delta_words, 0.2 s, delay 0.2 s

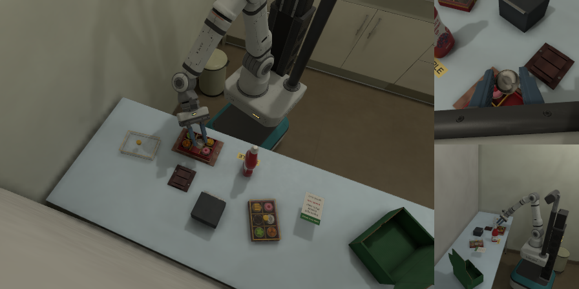R -43 807 438, 25 64 -72, -92 -7 -38, 33. Base. Camera 1618, 2 88 47, 100 -3 0

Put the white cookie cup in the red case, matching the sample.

R left 19 down 48 away 18 tipaway 2 cw 1 tipright 3 close 1 B500500500
